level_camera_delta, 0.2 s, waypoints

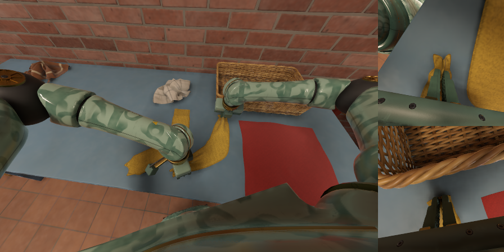R 173 483 405, 5 95 30, 99 0 -17, 7. L -34 485 147, 0 100 0, -35 1 94, 5. Base. Head -15 55. Camera 499, 0 82 57, 100 0 0

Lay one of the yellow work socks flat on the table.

R500502500500500500496 L500502501500500501497 B500500500
